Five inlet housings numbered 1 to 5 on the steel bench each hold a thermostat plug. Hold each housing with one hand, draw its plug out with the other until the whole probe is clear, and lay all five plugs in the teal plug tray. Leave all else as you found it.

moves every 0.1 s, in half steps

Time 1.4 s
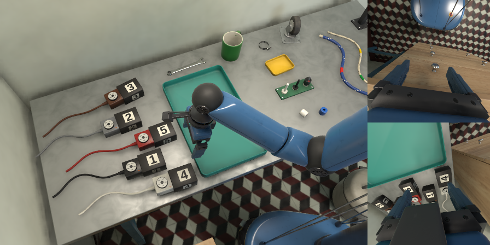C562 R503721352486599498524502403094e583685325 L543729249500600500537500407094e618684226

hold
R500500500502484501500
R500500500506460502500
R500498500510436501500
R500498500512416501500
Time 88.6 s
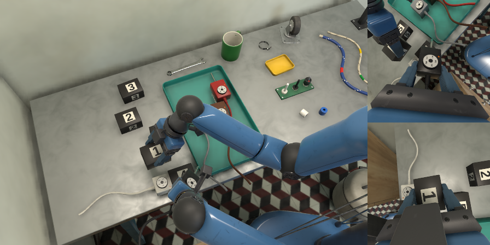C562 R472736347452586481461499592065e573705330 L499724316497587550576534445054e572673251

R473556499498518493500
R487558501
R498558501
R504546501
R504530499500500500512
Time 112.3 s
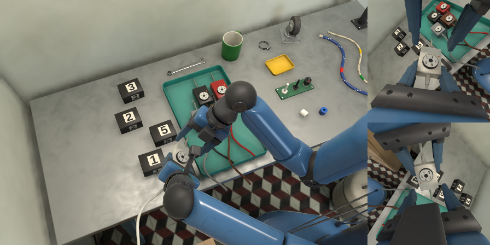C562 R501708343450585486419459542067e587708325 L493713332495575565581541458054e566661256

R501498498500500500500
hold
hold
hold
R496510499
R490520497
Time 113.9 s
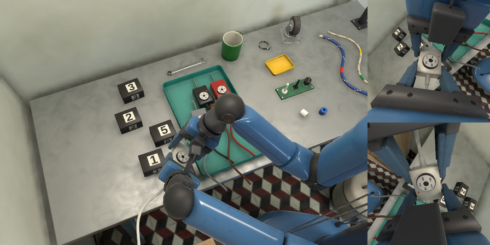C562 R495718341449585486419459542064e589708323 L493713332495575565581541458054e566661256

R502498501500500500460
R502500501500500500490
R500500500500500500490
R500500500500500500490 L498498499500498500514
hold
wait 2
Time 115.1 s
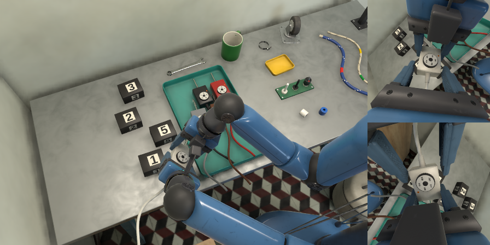C562 R495718342449585486419459542055e589708323 L493711330495576565581541459068e567663255

R502502517503494497500 L502454461
R500510537508490494500 L505454460
R499518564513484489500 L504466470
R500524583516476486500 L502480484500502500500
R499526595519474484500 L501492496
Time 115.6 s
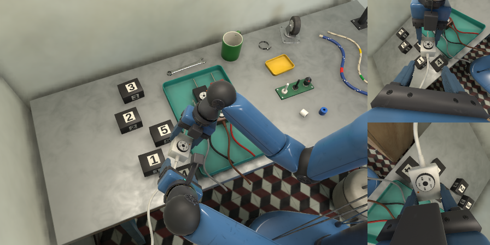C562 R495722355458590487411462526055e582707328 L493701322495575565581541459068e569668251

R498528599519474482500
R500528598517472482500
R500526598515470481500
R500524598515470481500
R500526598513472481500
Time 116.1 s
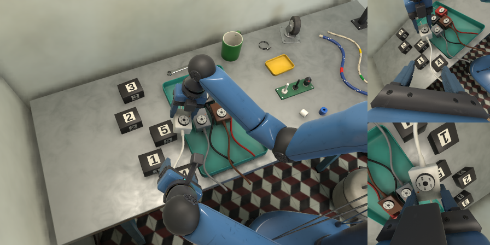C562 R495730382478597493403477495055e568701342 L493701322495575565581541459068e568668251

R498526599513472481500
R498528597512470480500
R499534595510470480500
R501540581509476484500
R500544560507482489500
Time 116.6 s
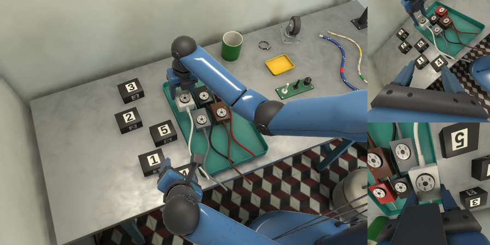C562 R495740408497600498405497468055e556690356 L493701322495575565581541459068e569668251

R499550535504488493500
R498556514
R499552502
R501540498
R501526498
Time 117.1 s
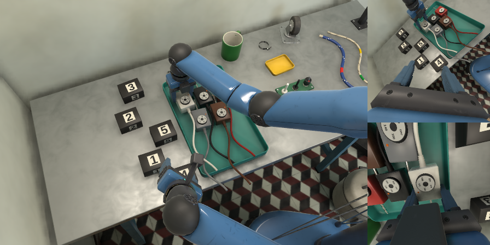C562 R495754413501600499407500463055e553686360 L493701322495575565581541459068e568668251

hold
hold
hold
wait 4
R501498498500500500510 L502498499
R501498498500500500507
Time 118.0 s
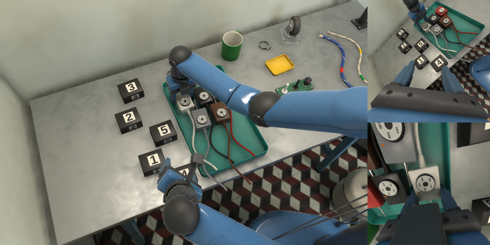C562 R495755413500600500407500463055e554686360 L493701322495575565581541458068e569668251

hold
hold
R500494500
R499484502
R500466500501500502532
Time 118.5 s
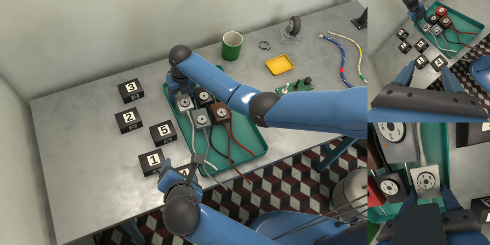C562 R495754413500600500407500463062e554686359 L494701322495575565581541458068e569668250

R500446500
R500428500505500505500
R499412504511500511500
R497408503518500519500
R495410505521500522500
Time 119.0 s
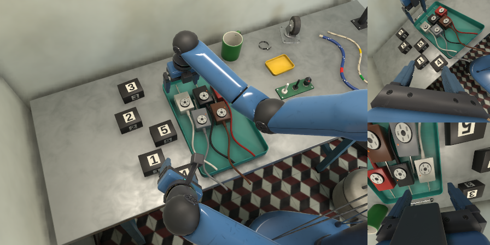C562 R494733413490599509407494463094e558691356 L494701322495575565581541458068e569668251

R495418505519500522500
R495428505518500519500
R497446503514500516500
R497464503509500511500
R499480502505500505500
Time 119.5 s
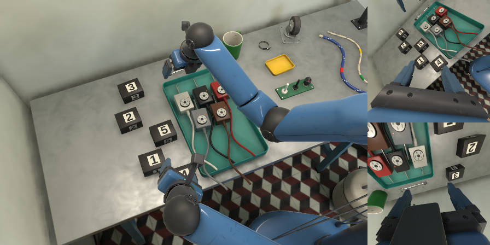C562 R493716414474594523409485461094e562695352 L494701322495575565581541458068e569668251

hold
L500500500
hold
hold
hold
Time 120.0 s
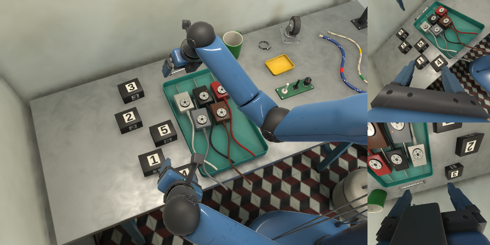C562 R493715414474593524409484461094e562695352 L494701322495575565581541458068e569668251

hold
hold
hold
hold
hold
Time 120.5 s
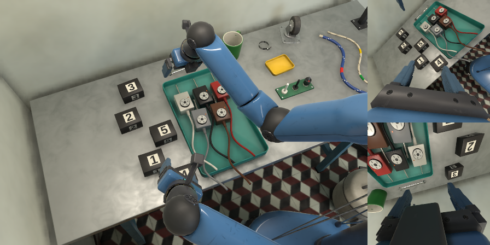C562 R493715414474593524409484461094e562695352 L494701322495575565581541458068e569668251

done
